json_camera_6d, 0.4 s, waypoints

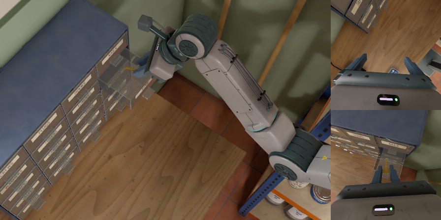R -58 -99 1040, -57 22 79, 24 -88 42, 21. L -262 325 957, -5 14 99, 99 11 4, 110. Camera 1238, 4 -41 -91
{"right": {"position": [-0.058, -0.099, 1.040], "rotation": [-0.785, -0.429, -0.447, 0.242, -0.876, 0.416], "gripper": 0.021}, "left": {"position": [-0.262, 0.325, 0.957], "rotation": [0.106, -0.984, 0.146, 0.993, 0.112, 0.037], "gripper": 0.110}}

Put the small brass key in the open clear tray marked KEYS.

{"right": {"position": [-0.070, -0.105, 1.049], "rotation": [-0.793, -0.434, -0.428, 0.260, -0.875, 0.408], "gripper": 0.001}, "left": {"position": [-0.261, 0.326, 0.956], "rotation": [0.107, -0.984, 0.145, 0.993, 0.113, 0.038], "gripper": 0.110}}
